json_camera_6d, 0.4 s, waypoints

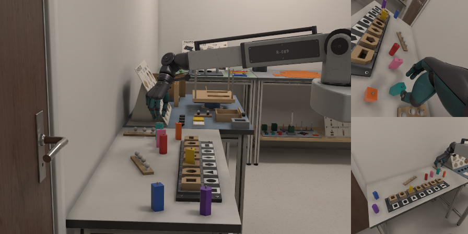R -64 -8 1868, -2 97 22, -50 18 -85, 40, tips 15 20 121, 24 75 123, 6 75 123, -9 32 78, -18 32 70. Base. Camera 504, 2 -98 -22
{"arm": {"position": [-0.064, -0.008, 1.868], "rotation": [0.865, 0.127, -0.485, -0.501, 0.183, -0.846], "gripper": 0.040, "thumb": [0.015, 0.020, 0.121], "index": [0.024, 0.075, 0.123], "middle": [0.006, 0.075, 0.123], "ring": [-0.009, 0.032, 0.078], "little": [-0.018, 0.032, 0.070]}, "base": [0.000, 0.000, 0.000]}

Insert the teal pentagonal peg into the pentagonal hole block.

{"arm": {"position": [-0.064, 0.022, 1.876], "rotation": [0.870, 0.127, -0.477, -0.493, 0.184, -0.850], "gripper": 0.040, "thumb": [0.015, 0.020, 0.121], "index": [0.024, 0.074, 0.123], "middle": [0.006, 0.075, 0.123], "ring": [-0.009, 0.031, 0.077], "little": [-0.018, 0.033, 0.071]}, "base": [0.000, 0.000, 0.000]}
